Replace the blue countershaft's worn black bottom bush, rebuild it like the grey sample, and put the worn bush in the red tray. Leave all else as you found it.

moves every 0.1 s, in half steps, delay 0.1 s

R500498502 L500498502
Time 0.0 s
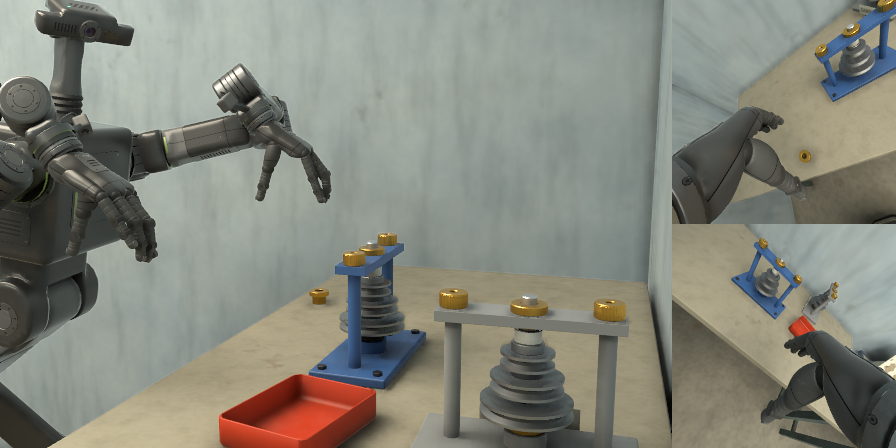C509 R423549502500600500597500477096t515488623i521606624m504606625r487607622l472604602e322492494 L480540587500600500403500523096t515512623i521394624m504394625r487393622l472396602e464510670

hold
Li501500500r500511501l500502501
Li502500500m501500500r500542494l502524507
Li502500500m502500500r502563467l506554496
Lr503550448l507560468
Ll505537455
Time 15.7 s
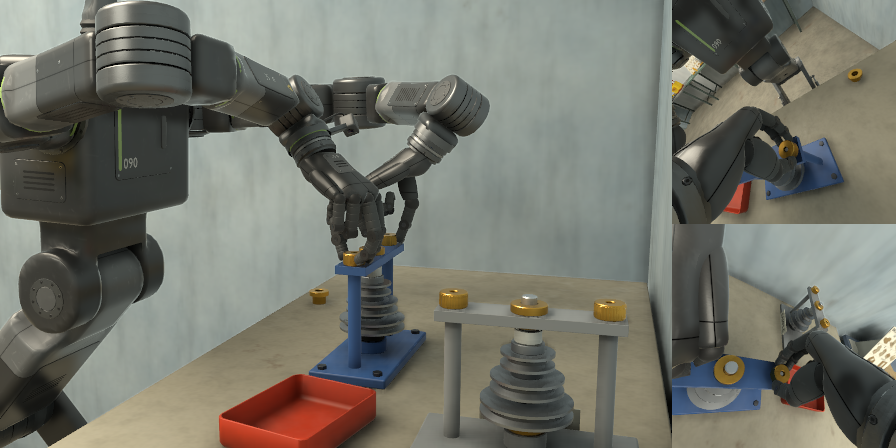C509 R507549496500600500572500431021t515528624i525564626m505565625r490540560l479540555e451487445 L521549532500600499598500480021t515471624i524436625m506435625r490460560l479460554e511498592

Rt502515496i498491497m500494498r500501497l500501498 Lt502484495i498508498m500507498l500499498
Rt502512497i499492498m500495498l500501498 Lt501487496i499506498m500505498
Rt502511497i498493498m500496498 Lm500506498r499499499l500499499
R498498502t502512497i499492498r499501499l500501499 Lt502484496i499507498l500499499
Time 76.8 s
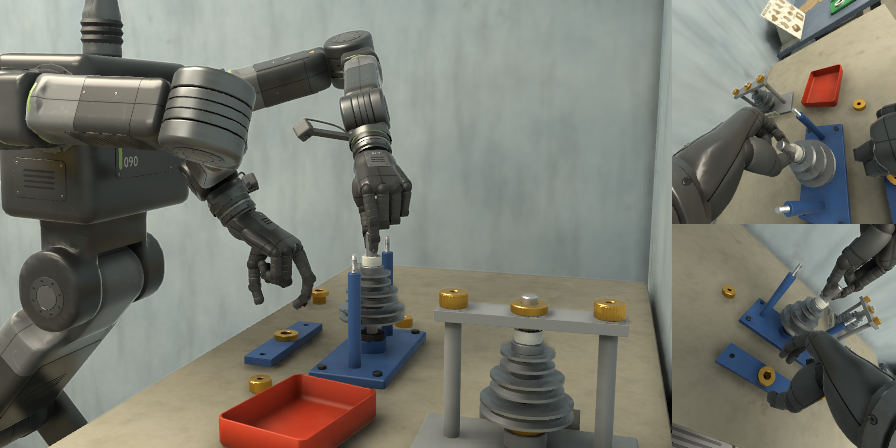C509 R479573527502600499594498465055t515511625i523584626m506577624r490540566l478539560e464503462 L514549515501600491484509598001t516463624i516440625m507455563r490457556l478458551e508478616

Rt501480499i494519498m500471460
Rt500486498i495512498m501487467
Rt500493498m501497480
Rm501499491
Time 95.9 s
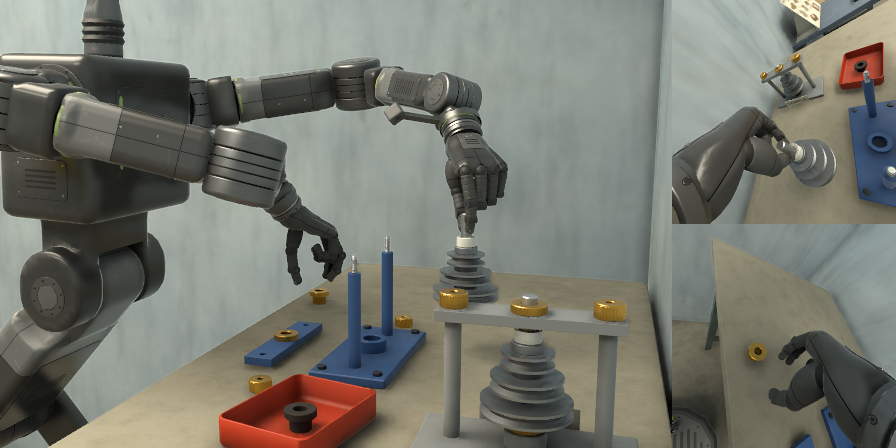C509 R490576583501600501586498550047t515516624i523578625m506578625r490540566l479539560e470521491 L549543519501600491484509598001t517463624i516440625m507455563r490457556l478458551e511489615

R506516548500492498500e480556543
R502514521500496498500e487534520
hold
hold
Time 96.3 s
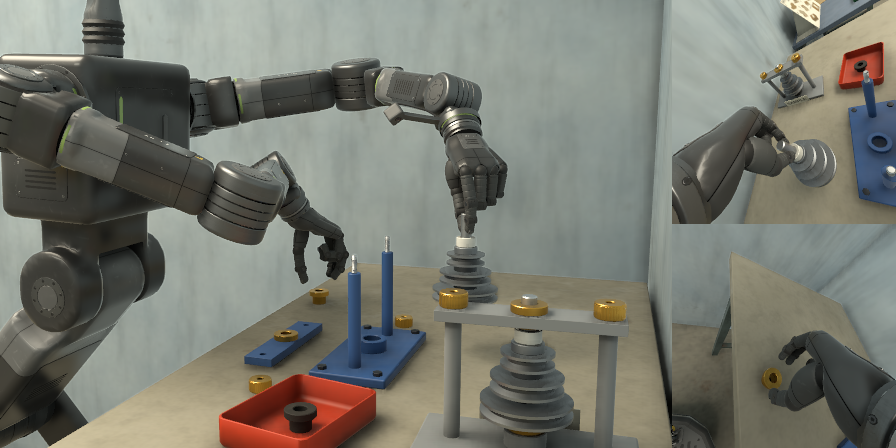C509 R492579595501600501583498556047t515516624i523578625m506578625r490540566l479539560e467533501 L549543519501600491484509598001t517463624i516440625m507455563r490457556l478458551e511489615

hold
hold
hold
hold
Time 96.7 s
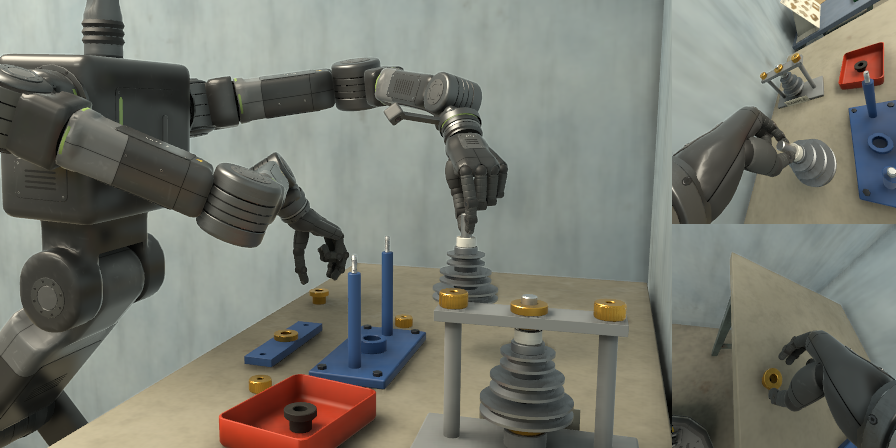C509 R492579595502600501582498557047t515516624i523578625m506578625r490540566l479539560e467533501 L549543518501600491484509598001t517463624i516440625m507455563r490457556l478458551e511489615

R497498495
hold
hold
hold
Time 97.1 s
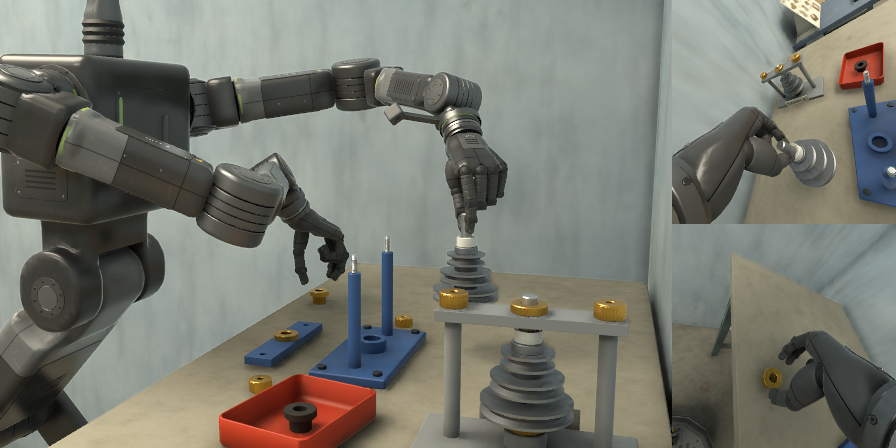C509 R492579595502600501582498557047t515516624i523578625m506578625r490540566l479539560e467533500 L549543519501600491484509598001t517463624i516440625m507455563r490457556l478458551e511489615

R495506497e494512499
R495516497e488524497
R495522497e484532498
R497522497e484532500
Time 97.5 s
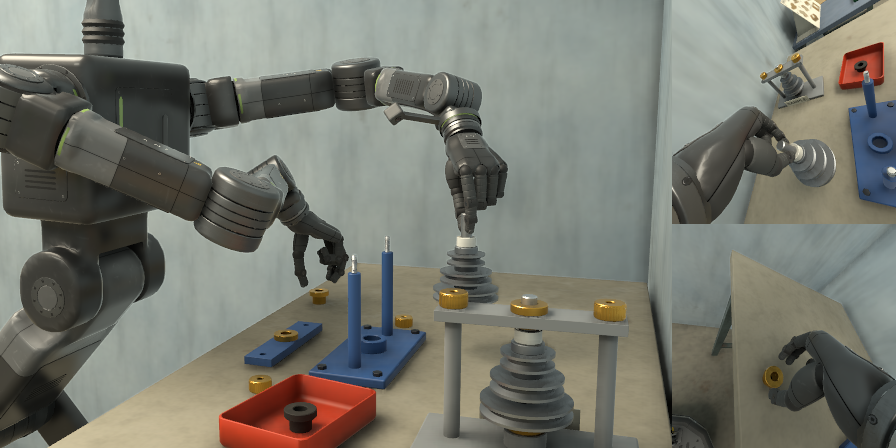C509 R492582594502600501582498557047t515516624i523578625m506578625r490540566l479539560e465537500 L549543519501600491484509598001t517463624i516440625m507455563r490457556l478458551e511489615

R496522499e484530500
R496520499e485526501
hold
R498502500
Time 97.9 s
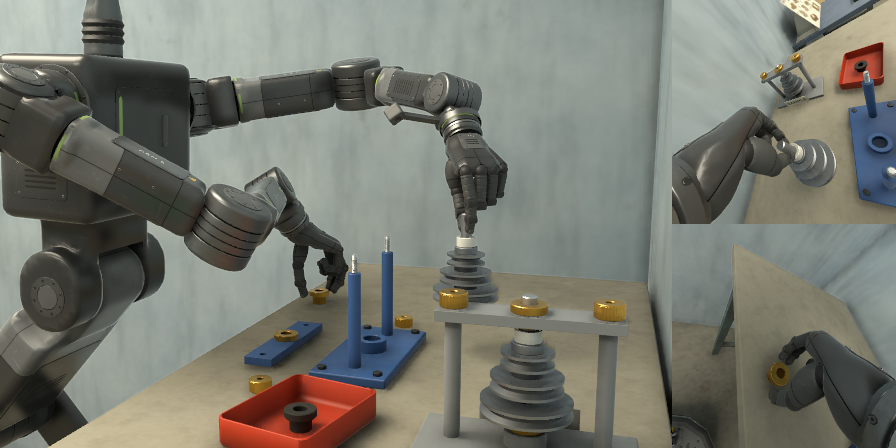C509 R492586594502600501582498557047t515516624i523578625m506578625r490540566l479539560e462541500 L549543519501600491484509598001t517463624i516440625m507455563r490457556l478458551e511489615

hold
Rt500506500i500495500m500494500
Rt500511500i500489500m500489500e494512501
Rt500511500i500488500m500489500
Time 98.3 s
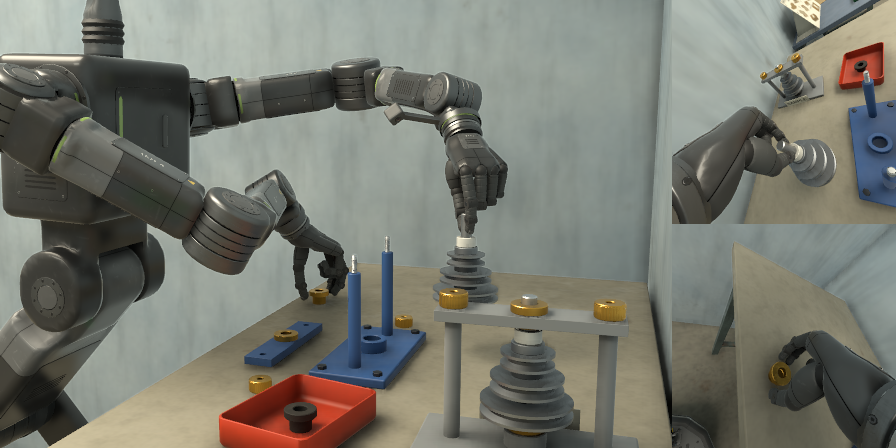C509 R492587594502600501582498557041t515519625i523575625m506575626r490540566l479539560e462543500 L549543519501600491484509598001t517463624i516440625m507455563r490457556l478458551e511489615

Rt500504499i500499500m500498499r500500499
Rt501509498i500499499m500498498r500500497l500500498
Rt501515496i499496498m500496497
R496498499i499494499m500494498r500500497l501500497e494508501
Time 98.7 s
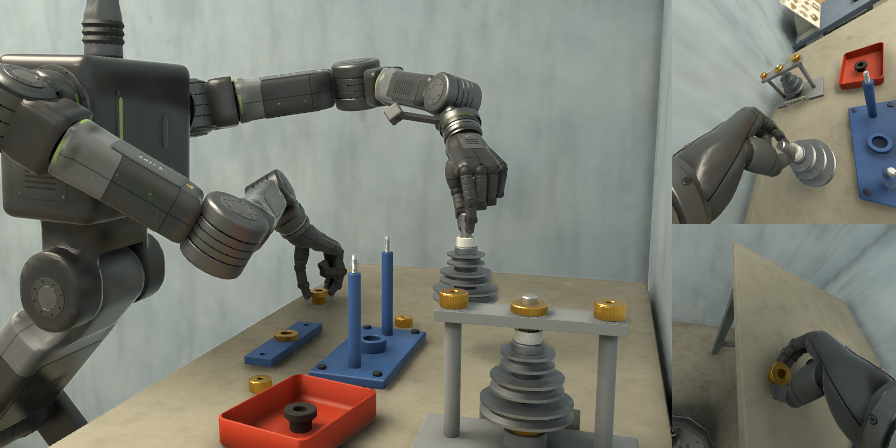C509 R492587594502600501582498557033t515523624i524572625m506571625r490540565l479539559e461543501 L549543519501600491484509598001t517463624i516440625m507455563r490457556l478458551e511489615

Rt501514497i499492499m500492498r500500497e491514502
Rr500500497l501500498
Rr500500497l500500498
Rr500500497l500500498
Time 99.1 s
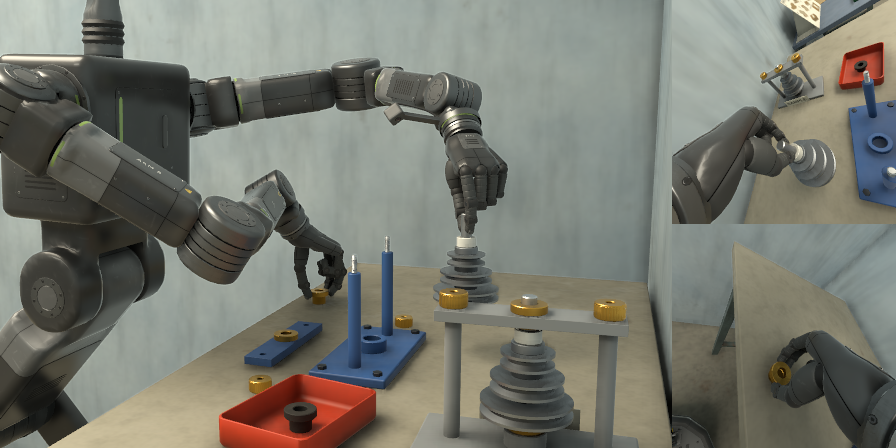C509 R492587594502600502582498557031t515525624i523571625m506570625r490540561l480539556e460545501 L549543519501600491484509598001t517463624i516440625m507455563r490457556l478458551e511489615

hold
Rt501515496r500501497l500501498
hold
hold
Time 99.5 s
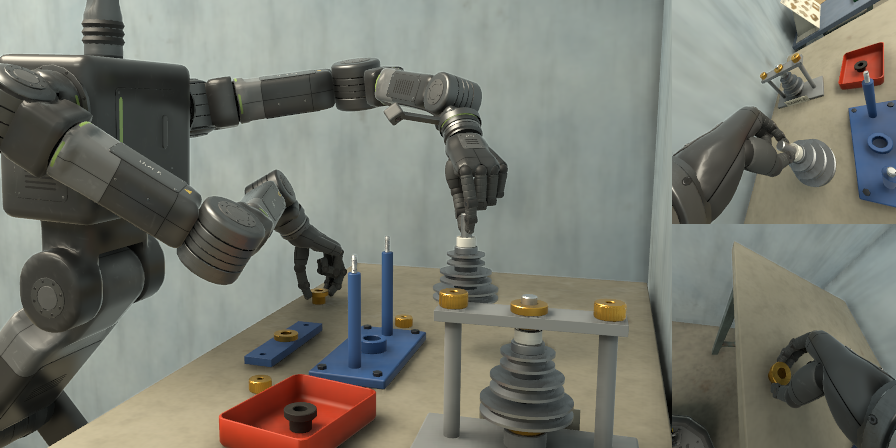C509 R492587594502600501582498557031t515525624i523571625m506570625r491540558l479540553e460545501 L549543519501600491484509598001t517463624i516440625m507455563r490457556l478458551e511489615

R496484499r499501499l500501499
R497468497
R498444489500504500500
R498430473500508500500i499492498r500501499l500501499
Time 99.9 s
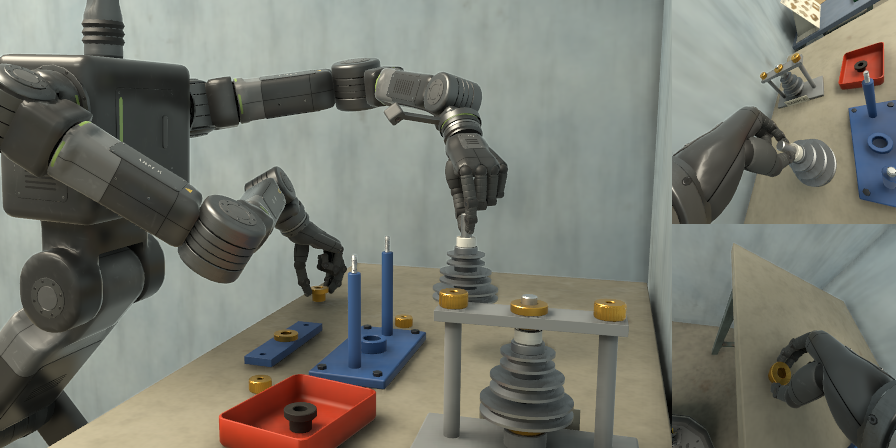C509 R492584594502600501582498557031t515525624i524571626m506570625r490541557l479541552e461544501 L549543519501600491484509598001t517463624i516440625m507455563r490457556l478458551e511489615

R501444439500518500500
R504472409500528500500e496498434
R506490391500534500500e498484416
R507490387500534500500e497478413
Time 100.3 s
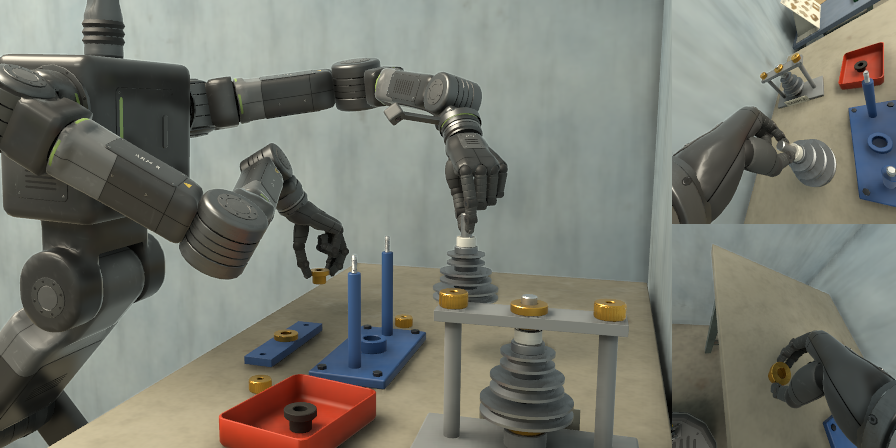C509 R493575583502600501588498547031t515525624i524571625m506570625r490542556l478542551e462542493 L549543519501600491484509598001t517463624i516440625m507455563r490457556l478458551e511489615

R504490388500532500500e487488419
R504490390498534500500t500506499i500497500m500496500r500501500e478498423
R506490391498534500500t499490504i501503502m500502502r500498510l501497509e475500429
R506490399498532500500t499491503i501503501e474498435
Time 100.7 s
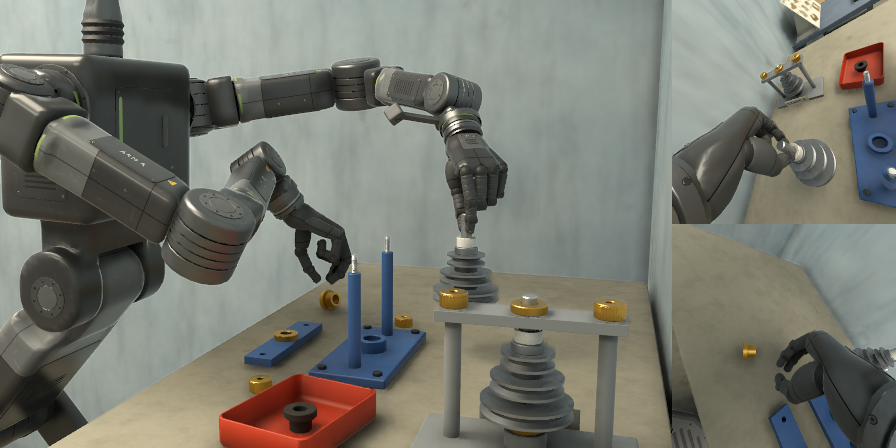C509 R495573558502600501598497522008t516540621i523563624m506562623r490542556l478542551e458540473 L549543518501600491484509598001t517463624i516440625m507455563r490457556l478458551e511489616

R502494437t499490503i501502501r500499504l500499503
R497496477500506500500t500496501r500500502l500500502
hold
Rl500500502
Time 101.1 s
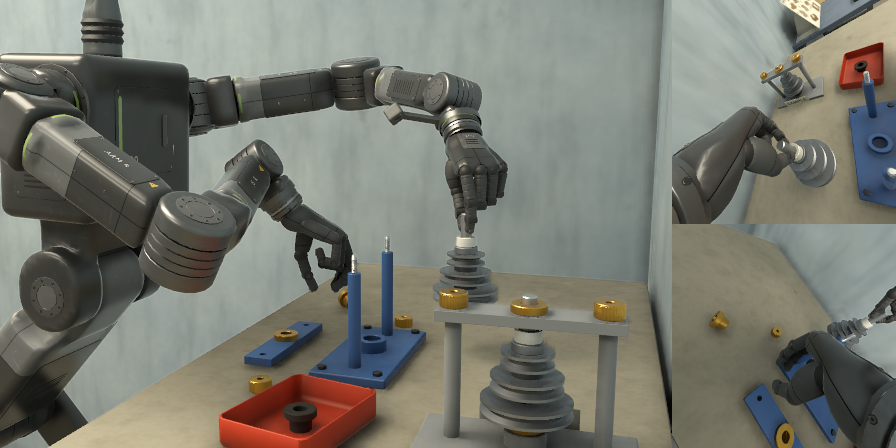C509 R495572547502600501599497511022t515529624i524565625m506565625r490540564l479539559e455540467 L549543518501600491484509598001t517463624i516440625m507455563r490457556l478458551e511489616

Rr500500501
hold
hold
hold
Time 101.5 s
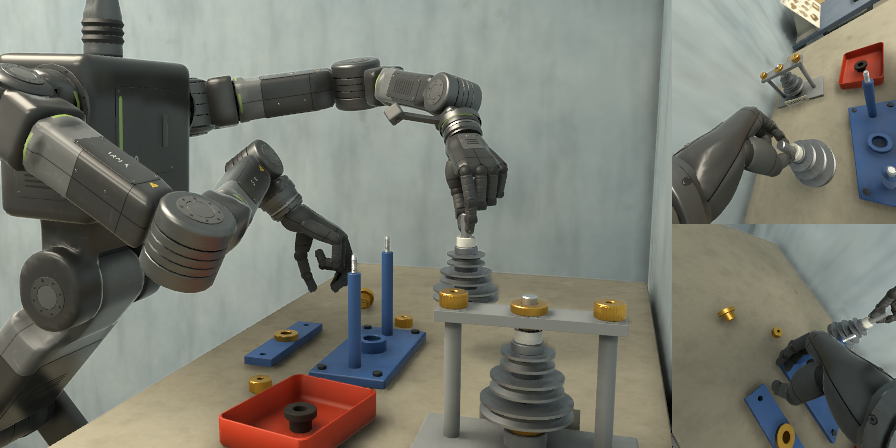C509 R495572548502600501599498511022t515528624i524565625m506565625r490540566l478539560e455540468 L549543519501600491484509598001t517463624i516440625m507455563r490457556l478458551e511489616

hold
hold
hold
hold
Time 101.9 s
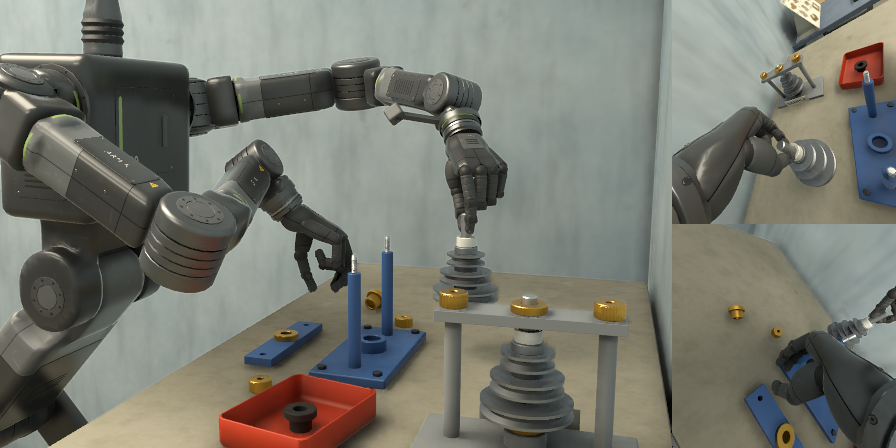C509 R495572548502600501599498511022t515528624i524565625m506565625r490540566l478539560e455540468 L549543519501600491484509598001t517463624i516440625m507455563r490457556l478458551e511489616

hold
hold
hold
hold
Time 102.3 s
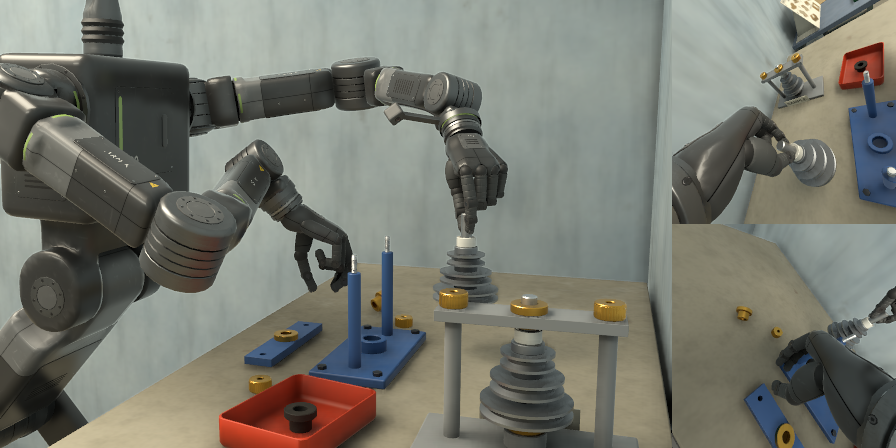C509 R495572548502600501599498511022t515528624i524565625m506565625r490540566l478539560e455540468 L549543519501600491484509598001t517463624i516440625m507455563r490457556l478458551e511489616

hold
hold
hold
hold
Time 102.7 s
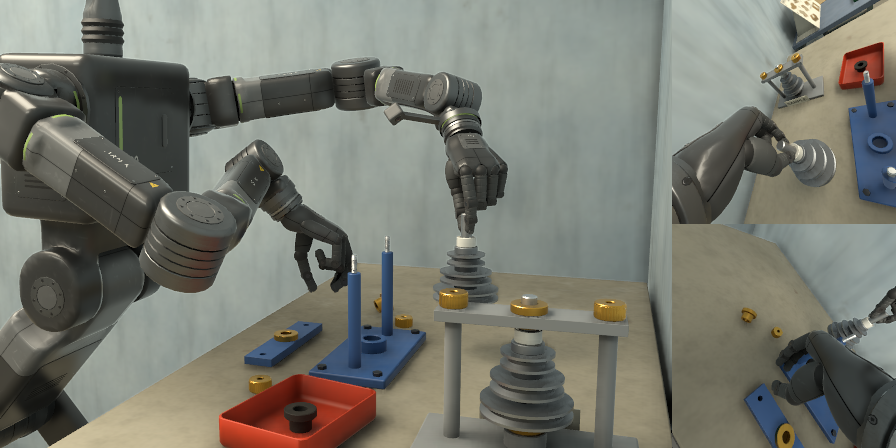C509 R495572548502600501599498511022t515528624i524565625m506565625r490540566l478539560e455540468 L549543519501600491484509598001t517463624i516440625m507455563r490457556l478458551e511489616

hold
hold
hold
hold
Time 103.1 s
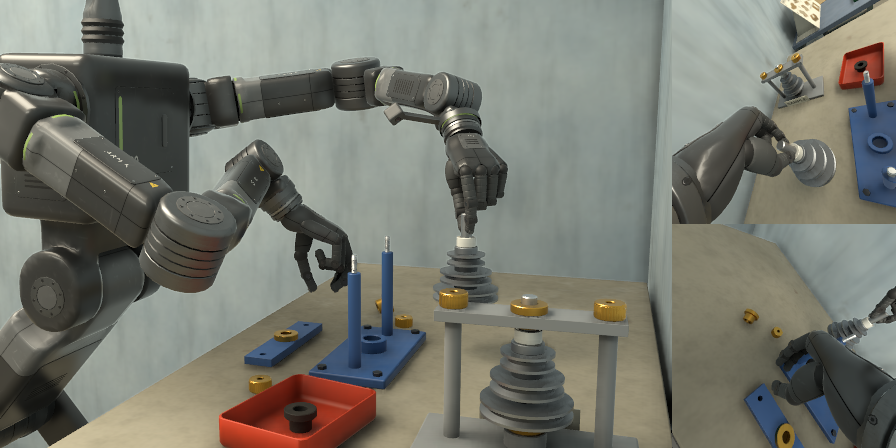C509 R495572548502600501599498511022t515528624i524565625m506565625r490540566l478539560e455540468 L549543519501600491484509598001t517463624i516440625m507455563r490457556l478458551e511489616

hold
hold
Rt500498501i500503501m500499499
Rt499488502i498515503m499489491
Rt500474502i496527502m499479473
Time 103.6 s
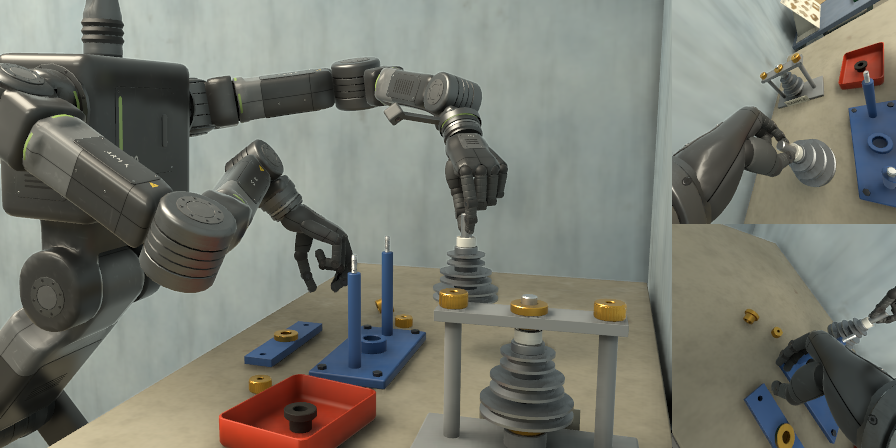C509 R495572548502600501599498511026t515525626i524571627m506561622r490540566l478539560e455540468 L549543519501600491484509598001t517463624i516440625m507455563r490457556l478458551e511489616

Rt500468499i495532498m500482463
Rt501475497i495524495m501493464
Rt501484496i495513496m501499478
Rt500492498
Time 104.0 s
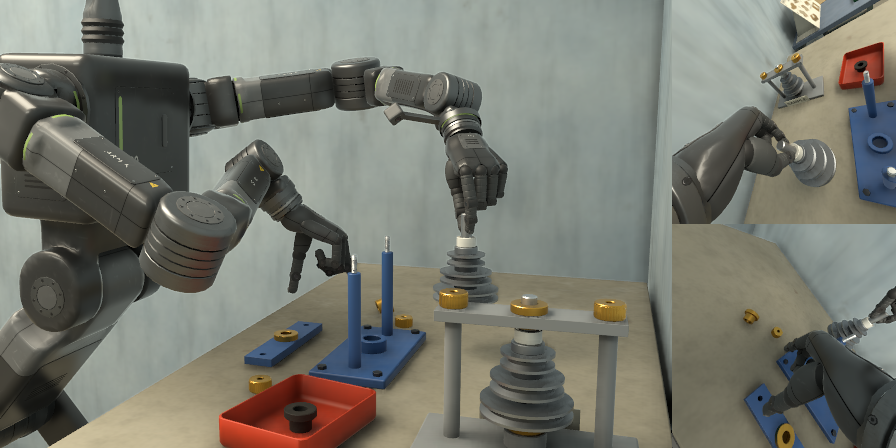C509 R495572548502600501599498511066t515492624i517602625m506544578r490540566l478539560e455540468 L549543519501600491484509598001t517463624i516440625m507455563r490457556l478458551e511489616

Rm500499496
hold
Rt500501500i500499500
R499498504500494500500t500506501i500494501
R503498515500488500500t500511501i500489501
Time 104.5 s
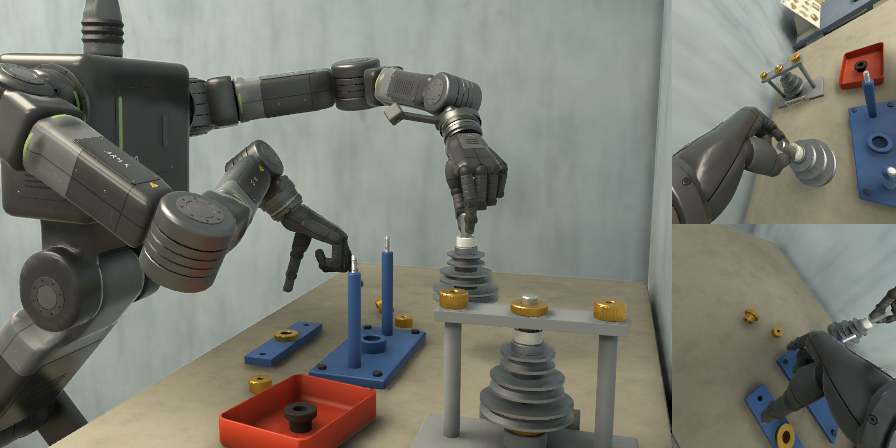C509 R495572548502600501599498511071t515489623i515605624m506543575r490540566l478539560e455540468 L549543519501600491484509598001t517463624i516440625m507455563r490457556l478458551e511489616

R508496528498476500500t500515501i500485501
R511496541496466499500t500513500i500486500
R514498546496460499500t500512500i500487500
R514498548496458499500t500503500i500498500
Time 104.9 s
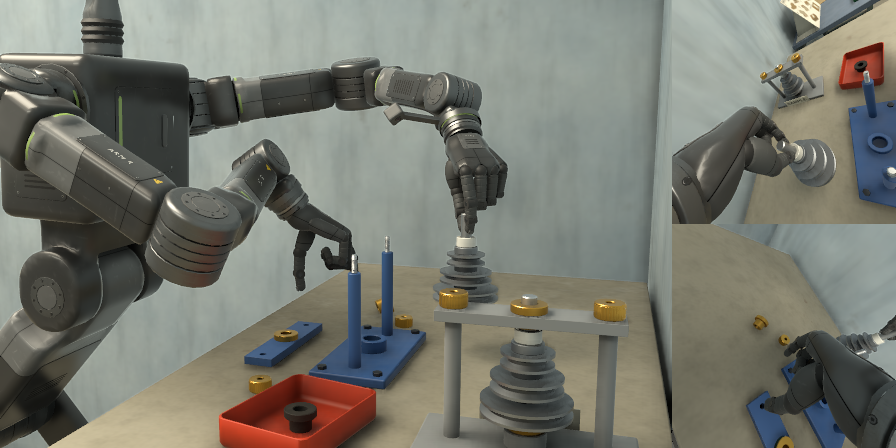C509 R497572553502600499597498526047t515504624i516588625m506543574r490540566l478539560e457538470 L549543518501600491484509598001t517463624i516440625m507455563r490457556l478458551e511489616

R514498548496458499500t500507500i500494500m500500499r500500499l501500499
R514496548496458499500t500503500m500501500r499500500l501500500
R516498547498458500500t500504500r500500501e520476523
R517498545498458500500t500503500r500500501e520476523
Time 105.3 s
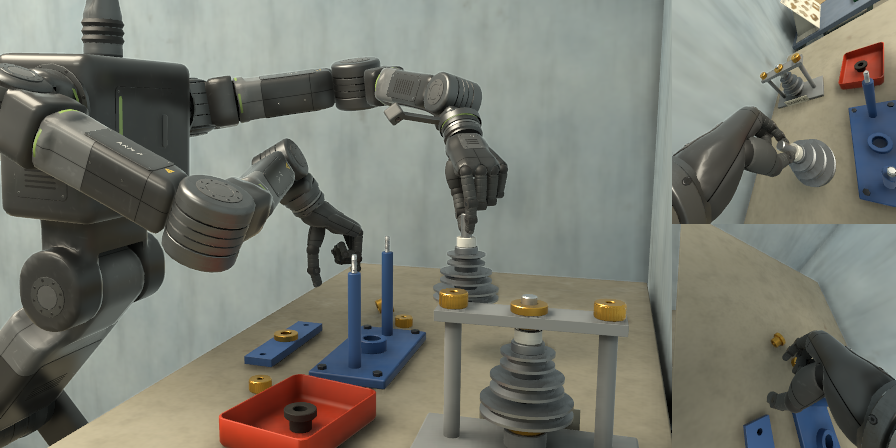C509 R502572564503600497583500555035t515512624i516579625m506544574r490540566l479539559e462533475 L549543519501600491484509598001t517463624i516440625m507455563r490457556l478458551e511489616

R518500537498460500500t500504500i500496500r500501500e516478520
R522500531498458500500t500499500i499500500m500499500r500500499
R524502522498458500500t500501500r500500499
R525504516500458500500r500499500
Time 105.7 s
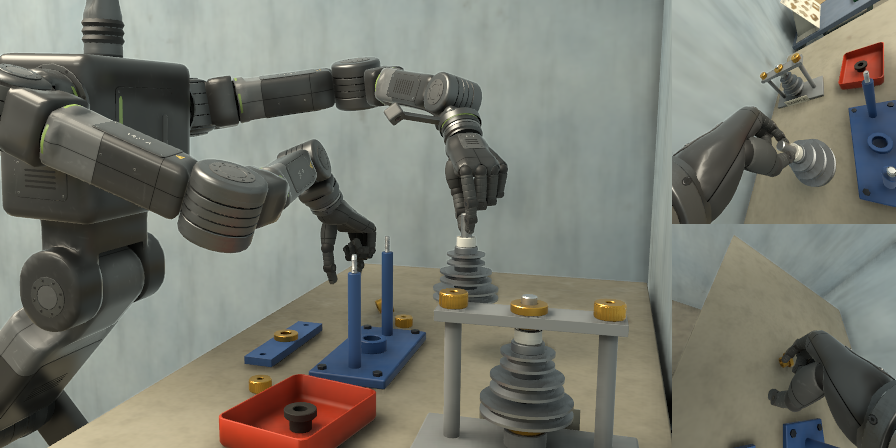C509 R506573570503600496567501575031t515515624i515577625m506544574r490540566l479539560e465530479 L549543519501600491484509598001t517463624i516440625m507455563r490457556l478458551e511489615

R526506510500460502500r500500501
R529506507500458502500
R527506506498458502500
R527506506498458502500e511488535
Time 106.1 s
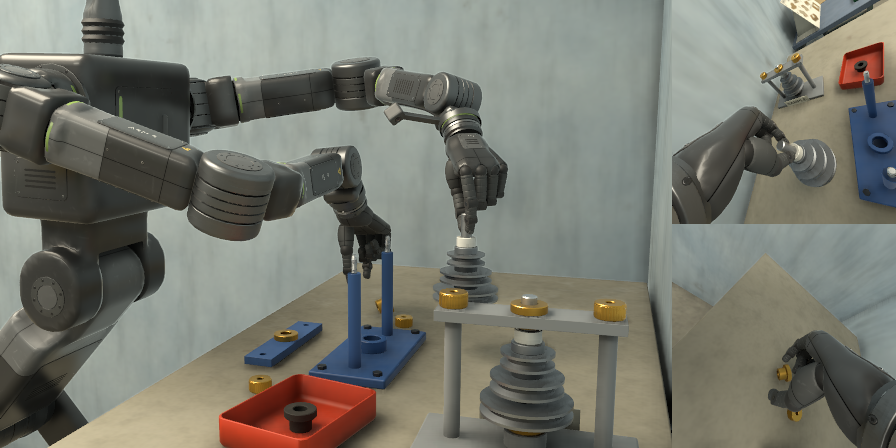C509 R512575573503600495543503590031t515515624i515579625m506543574r490540566l479539560e467527483 L549543518501600491484509598001t517463624i516440625m507455563r490457556l478458551e511489615

R525506508500458502500e514478540
R527506506500458502500e512482548
R529506507498458500500
R529506507498458500500
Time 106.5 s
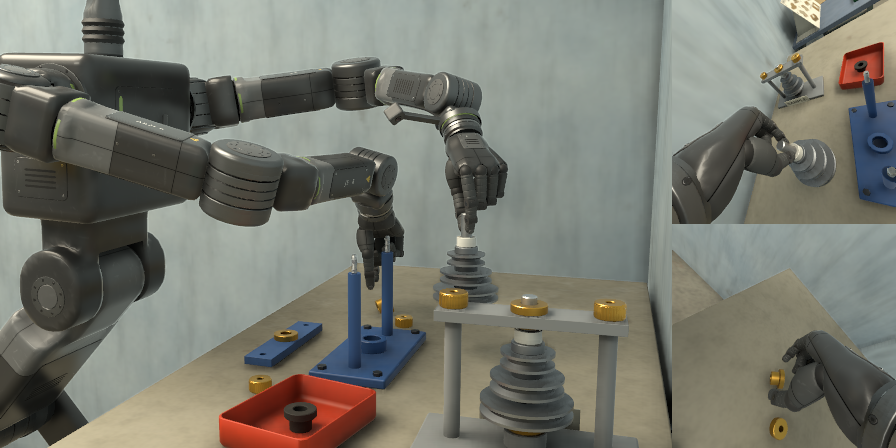C509 R519577575502600495512505599031t515515624i515579625m506543574r490540566l479539560e469524494 L549543519501600491484509598001t517463624i516440625m507455563r490457556l478458551e511489615

R523504505498464502500
R514502503500472502500
R506500501500484500500e502486537
hold
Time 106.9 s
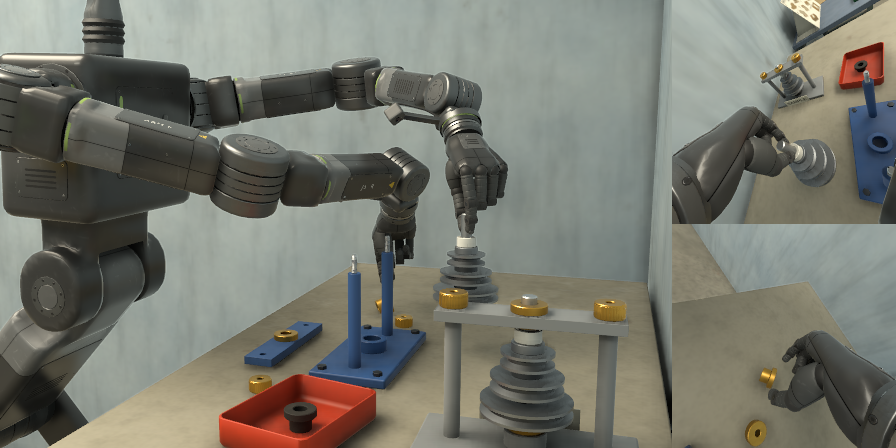C509 R523578576502600495490506599031t515515624i515579625m506543574r490540566l479539560e470523503 L549543519501600491484509598001t517463624i516440625m507455563r490457556l478458551e511489615

hold
hold
hold
R497510497
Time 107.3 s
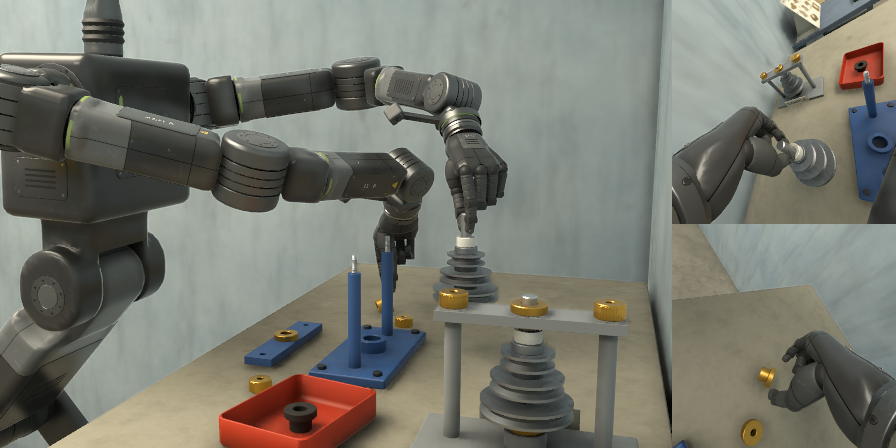C509 R524578576502600495488505599031t515515624i515579625m506543574r490540566l479539560e470522505 L549543518501600491484509598001t517463624i516440625m507455563r490457556l478458551e511489615

R497522497
R497530497
R496526499
R496524499
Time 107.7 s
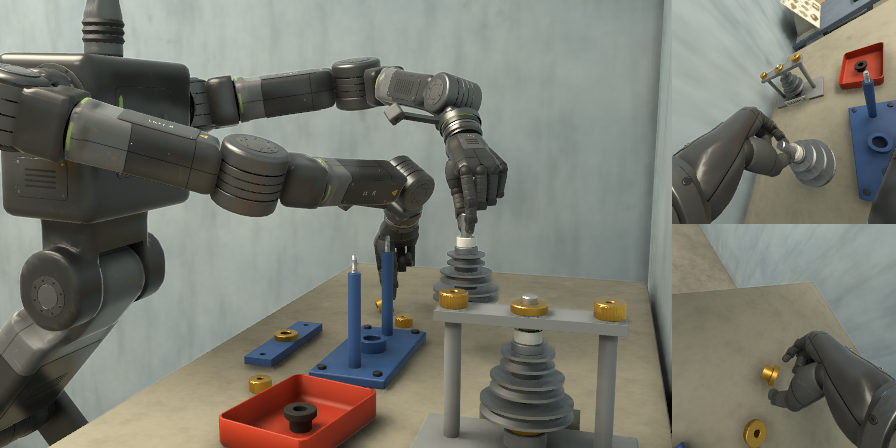C509 R524582576502600495488505599031t515515624i515579625m506543574r490540566l479539560e470524506 L549543519501600491484509598001t517463624i516440625m507455563r490457556l478458551e511489615

R496520499
R496512499
R494504499
hold
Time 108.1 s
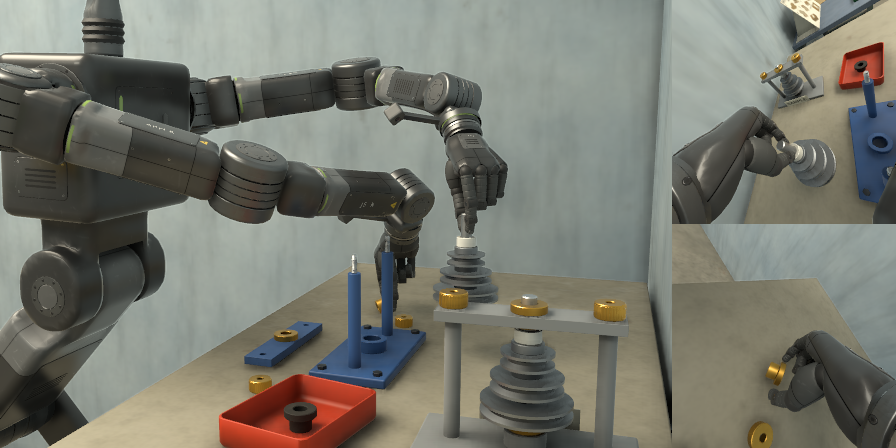C509 R524587576502600495488505599031t515515624i515579625m506543574r490540566l479539560e469526508 L549543519501600491484509598001t517463624i516440625m507455563r490457556l478458551e511489615

Rt500503500i500497500
Rt500505500i500495500
Rt500505500
Rt500504500i500495500
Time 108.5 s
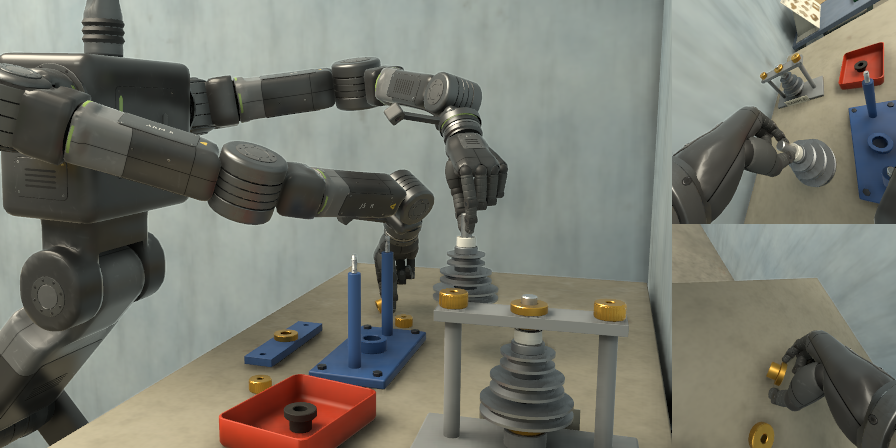C509 R524587576502600495488505599026t515518624i515575625m506543574r490540566l479539560e469526508 L549543519501600491484509598001t517463624i516440625m507455563r490457556l478458551e511489615

Rt500504500i500495500
Rt500504500
Rt500504500i500495500
Rt500503499i501496499r500500499
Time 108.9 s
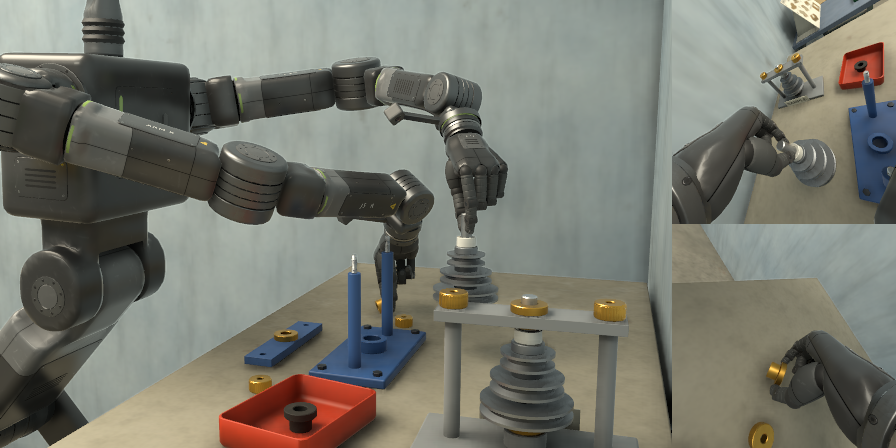C509 R524587576502600495488505599021t515522625i515572625m506543574r490540566l479539560e469526508 L549543519501600491484509598001t517463624i516440625m507455563r490457556l478458551e511489615

Rt500509498i501490498m500500498r500500497l500500498
Rt501516496i502484496m500500497
R496496499t501517496i502484496m500500497r500500497l500500497
Rt501517496i502483496m500500497r500500497
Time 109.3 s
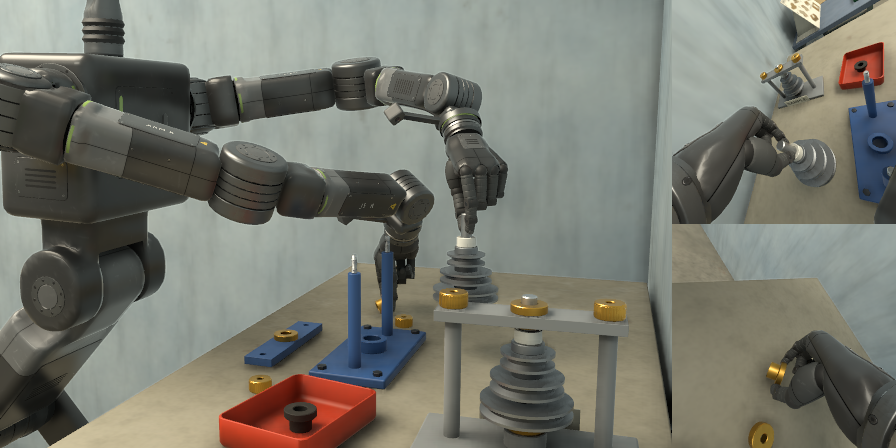C509 R524587576502600495488505599018t515523624i515570625m506543572r490540564l479539558e469526508 L549543519501600491484509598001t517463624i516440625m507455563r490457556l478458551e511489615

Rm500500497r500500497l501501498
Rt502517496m500500497r500500497l501501498
Ri502484496m500500497r500500497l501501498
Rm500500497l500500498
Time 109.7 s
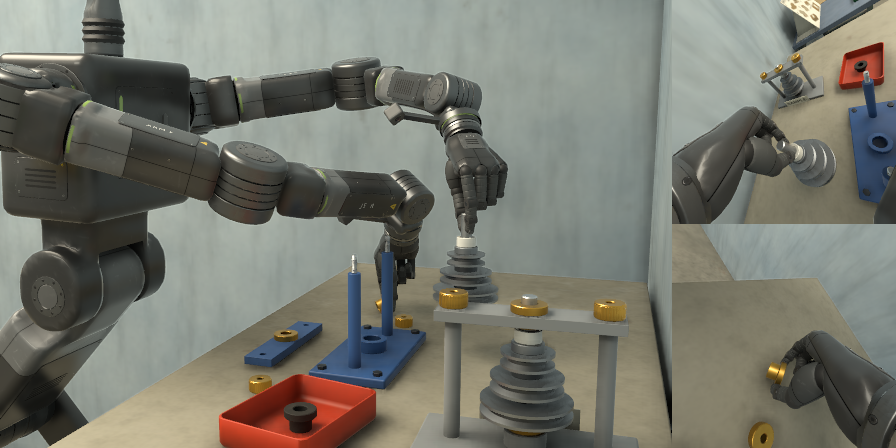C509 R524587576502600495488505599018t515523624i515570625m506543568r490540560l479540555e469526508 L549543519501600491484509598001t517463624i516440625m507455563r490457556l478458551e511489615

Rm500500497r500501497l500500498
hold
Rm500501498l500501498
hold
Rm500501498r499501499
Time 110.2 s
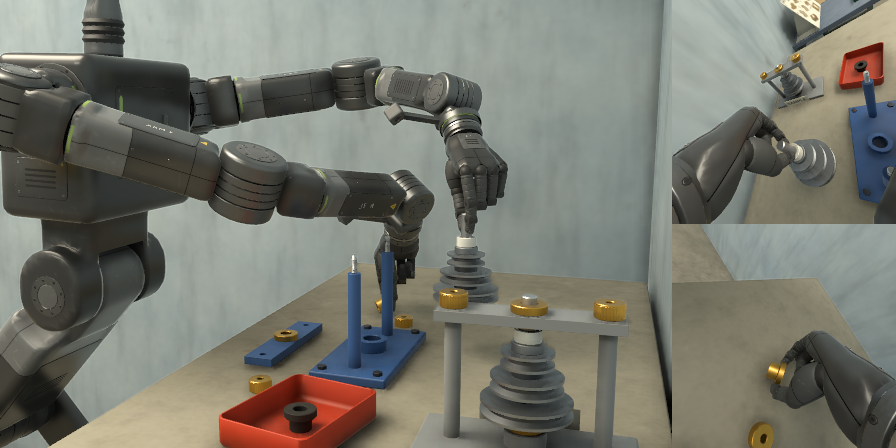C509 R524587576502600495488505599018t515523624i515570625m506544564r490541557l479541552e469526508 L549543519501600491484509598001t517463624i516440625m507455563r490457556l478458551e511489615

hold
R494494499
Rm500501500r500502499
hold
hold
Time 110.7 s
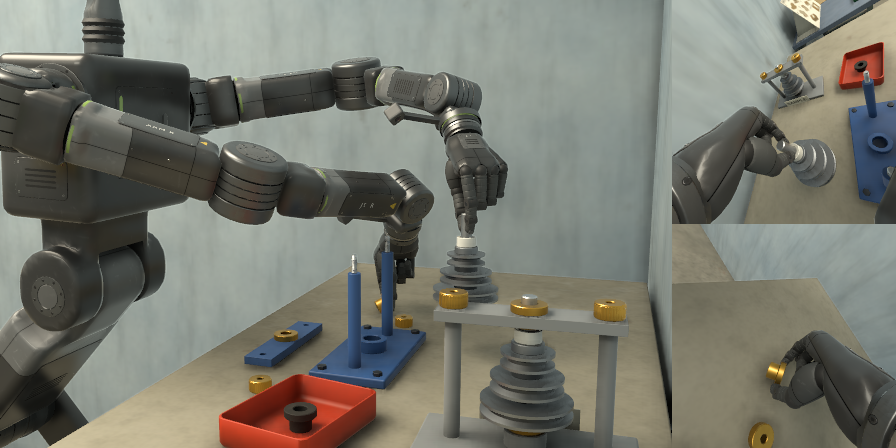C509 R524587576502600495488505599019t515523624i515570625m506545563r490543556l478541551e469526507 L549543519501600491484509598001t517463624i516440625m507455563r490457556l478458551e511489615

R497490497
R495486497500498498500
R494484499501500494500
R494484499505502489500
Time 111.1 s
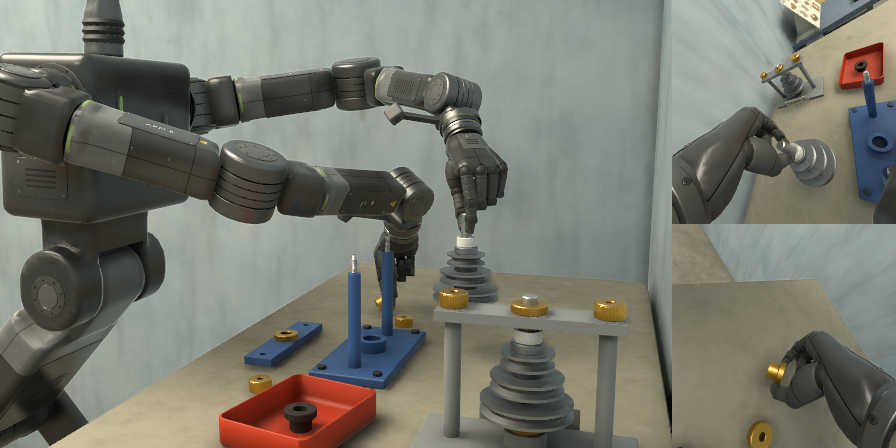C509 R524586575503600495487505599019t515523624i515570625m506545563r490543556l478541551e469526507 L549543519501600491484509598001t517463624i516440625m507455563r490457556l478458551e511489615

R493482496511504480500
R491480494512504472500
R487482495512506466500
R484486497508508463500e492502433
